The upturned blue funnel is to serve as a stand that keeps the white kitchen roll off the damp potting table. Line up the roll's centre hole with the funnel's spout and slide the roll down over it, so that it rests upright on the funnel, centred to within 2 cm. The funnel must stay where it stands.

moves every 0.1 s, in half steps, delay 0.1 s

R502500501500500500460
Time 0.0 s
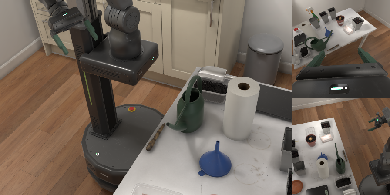C542 R436662503550563441422504437110e466575591

R516502500500496503460
R538504495503490505460
R566508489507482511500
R590514486509476515500
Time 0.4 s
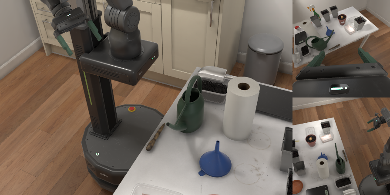C542 R443663502552567446427502432089e467575593

R604516484509474518476
R608516483510472516500
R608514483510472516500
R609516481510472516500
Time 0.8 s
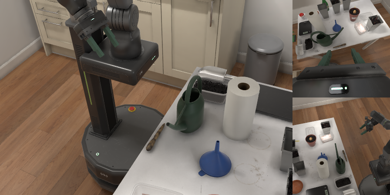C542 R463667499552576460440499420065e467575596

R609516481509474515500
R608516483509474515500
R608514483507476514500
R607514480507478514500
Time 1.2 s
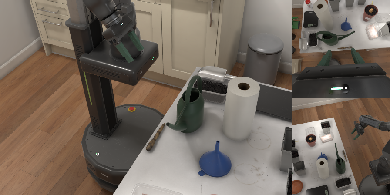C542 R488670495548585477458499409065e465575590

R607516480507482511500
R607518480505486507500
R606516479503492503500
R607516477
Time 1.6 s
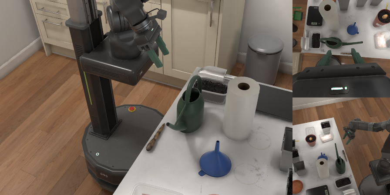C542 R509674491545588485468500405065e468575581

R607518477
R607520477498500499500
R606522476
R606526476
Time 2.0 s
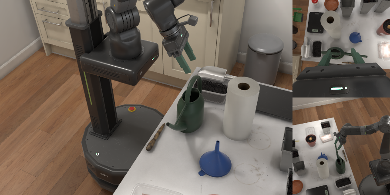C542 R532678486544588485469500405065e476577571

R604528474
R601532475
R598536475
R593542476
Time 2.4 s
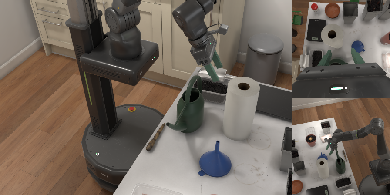C542 R554684481544588485469500405065e489581561

R576542480
R554538485
R530528491
R517518496
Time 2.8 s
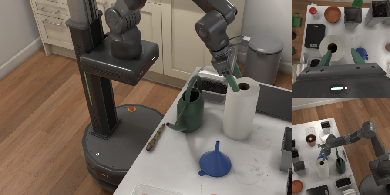C542 R569693477544588485469500405065e501588552

R508510499
R503506500
hold
R499500502
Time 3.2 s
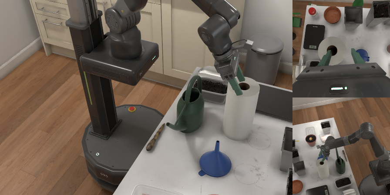C542 R571695477545588485469500405065e504590550

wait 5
R497496503
hold
hold
hold
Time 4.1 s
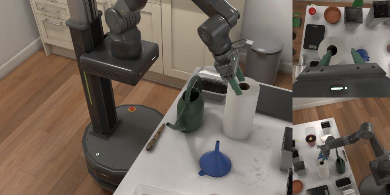C542 R571695477545588485469500405065e503590550

R502506501505500512500
R506512499510500526500
R510518498512500533500
R507518498510500535500
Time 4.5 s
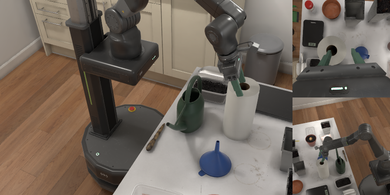C542 R572697477534594489469500405065e507592549

R503518500510500535500
R500520500510500532500
R500524503510500529500
R500528503510500526500
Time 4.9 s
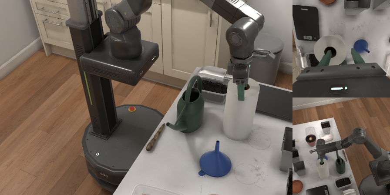C542 R573702476510599497469500405065e516599544

R499526502504500517500
R499524502502500507466
R497516503
R499508502
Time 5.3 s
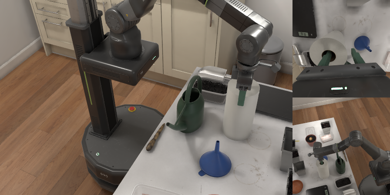C542 R573707476499600500469500405065e522605541

R499502502
hold
hold
hold
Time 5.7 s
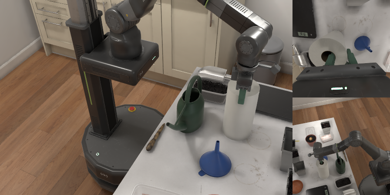C542 R573708476500600500469500405036e523606541

hold
hold
R500500503500500500495
hold
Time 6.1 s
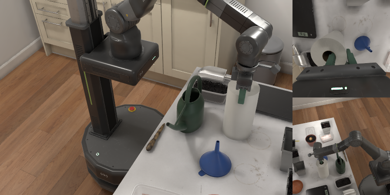C542 R573708476500600500469500405034e523606541

hold
hold
hold
hold
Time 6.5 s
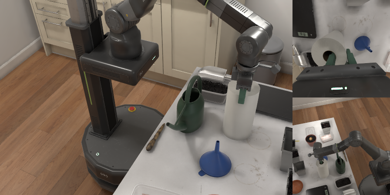C542 R573708476500600500469500405033e523606541

hold
R497500503500500500507
hold
R497498503
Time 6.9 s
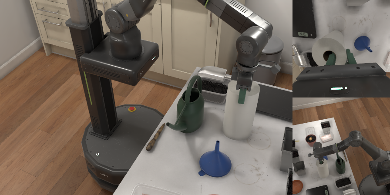C542 R573708476500600500469500405032e523606541

R499488502
R499472502
R499446502
R499424502
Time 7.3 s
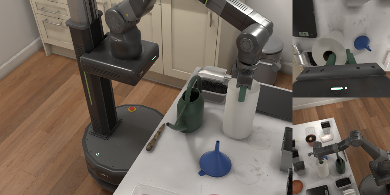C542 R573703476499600500469500405032e521604542

R499408502
R497400503501502498500
R499400502
R497408500498502499500
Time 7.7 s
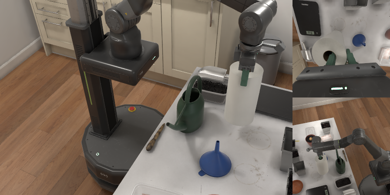C542 R573686476500600501468501405032e518600545

R497428497
R494446495500502500500
R494468492
R494484492
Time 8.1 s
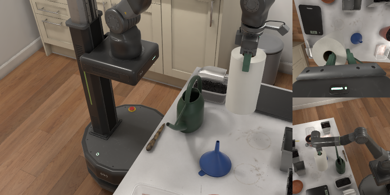C542 R572672475500600500467500406032e515597547

R494492495
R494496498
hold
hold
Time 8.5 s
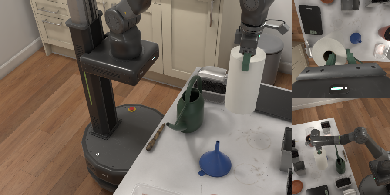C542 R571671474500600500467500406032e514597546

hold
R487498487500504500500
R475498471500510500500
R459498453501514498500
R449496440501518498500
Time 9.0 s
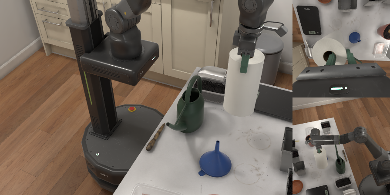C542 R568671471500600500464500407032e514598544

R439496426501520498500
R436498421500522500500
R437500425500520500500
R444502433500516500500
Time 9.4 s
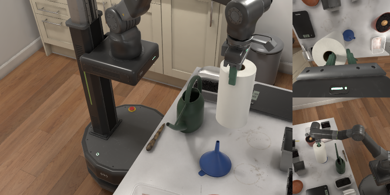C542 R557671455501600501451501413032e511602535

R450504441500510500500
R457508449500506500500
R468518460500504500500
R476530472
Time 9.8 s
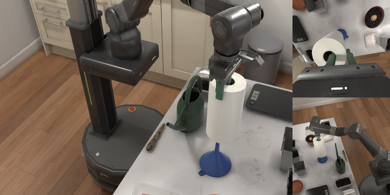C542 R545673440501600502443502418032e508609524

R486542489
R494548498
R499548504
R499542504
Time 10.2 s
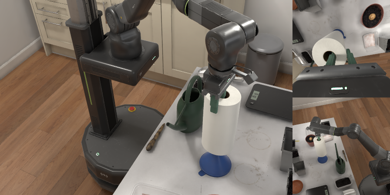C542 R543681437501600501443502418032e508610522

R500534503
R499528502
R499522504
R499516504
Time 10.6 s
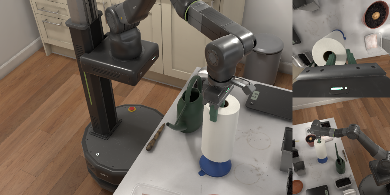C542 R543690437500600502443502418032e509612521

R500510503
R499508502
hold
hold
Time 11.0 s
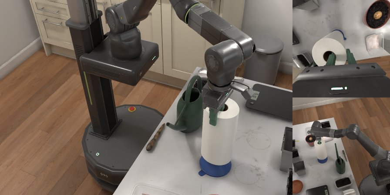C542 R543693437500600502443502418032e509613520

hold
hold
R500498503500500500510
R500498503500500500509
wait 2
R499496504
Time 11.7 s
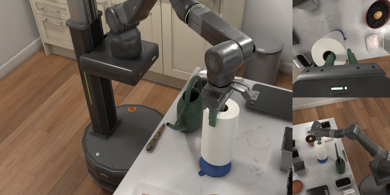C542 R543693437500600502443501418042e509613520

R497488503
R499476502500500500529
R499462502498500499500
R499454504498500496500
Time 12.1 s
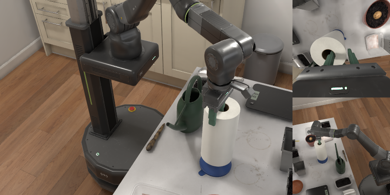C542 R543691437500600502443502418041e509612521

R496448505490500487500
R493446505482500478500
R484444513479500472500
R476448519479500472500
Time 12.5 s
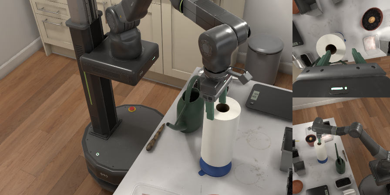C542 R542680438512599493443501418070e501601529

R468454526479500472500
R462458531480502473500
R456464534481502476500
R456472534482500478500
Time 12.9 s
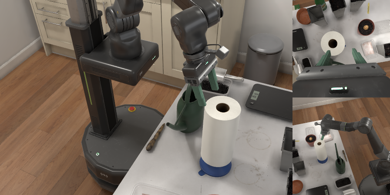C542 R535670443531593479442501418070e489588543

R466480526487500484500
R478486518494500492500
hold
hold
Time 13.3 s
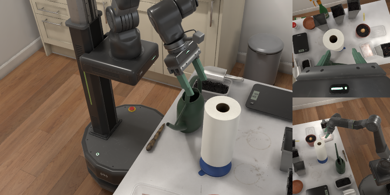C542 R529667447540587472442500418070e484584549

R500498503500500500500
hold
hold
hold
